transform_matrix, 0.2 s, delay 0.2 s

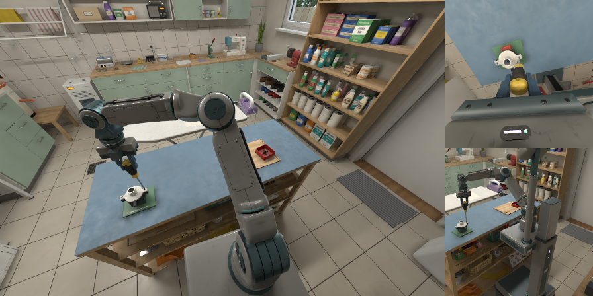R 464 362 251, -6 2 -100, -9 -100 -2, 31. Base. Head -18 44. Camera 1 124 709, 68 -22 -70, -30 -95 0
matrix: 0.994 -0.090 -0.058 0.464 -0.089 -0.996 0.023 0.362 -0.060 -0.018 -0.998 0.251; gripper: 0.031
base: 0.000 0.000 0.000
head: -0.308 0.770

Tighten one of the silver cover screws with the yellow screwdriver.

matrix: 0.529 -0.848 -0.027 0.464 -0.847 -0.529 0.048 0.363 -0.055 -0.003 -0.998 0.247; gripper: 0.022
